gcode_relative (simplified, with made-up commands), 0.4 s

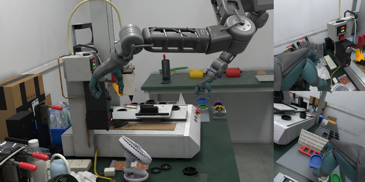R 333 -217 93, -11 22 -97, 89 45 0, 33, tips 15 14 124, 15 81 126, 6 43 67, -10 40 59. L 230 690 367, 16 -29 -94, -88 -48 0, 60, tips 15 -9 125, 21 -84 125, 5 -84 125, -13 -85 122. Base. Camera -523 1488 629, 60 -76 -24, -79 -61 -7

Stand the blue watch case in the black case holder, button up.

T1 G91 G1 X23.1 Y-7.0 Z71.8 A-14.5 B-6.7 C-1.5 S17.4
T1 M100 (middle) 0.0 0.0 -1.4
T2 G91 G1 X0.0 Y0.0 Z0.0 A0.0 B0.0 C0.0 S60.0
